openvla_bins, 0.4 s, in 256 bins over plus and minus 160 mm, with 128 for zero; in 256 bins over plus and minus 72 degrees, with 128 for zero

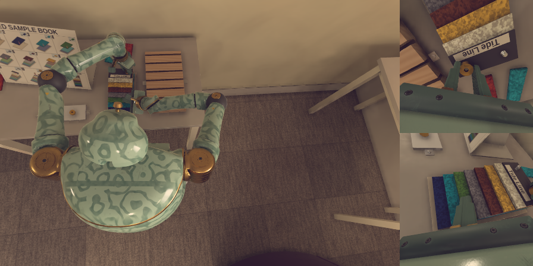R -380 -168 1110, -81 -19 56, 13 -98 -15, 0. L -374 -322 1120, -8 26 96, -82 -56 8, 24. Base. Camera 1102, 10 -26 -96

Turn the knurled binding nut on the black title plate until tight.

128 128 128 128 128 128 0 128 128 129 121 147 199 0 128 128 128
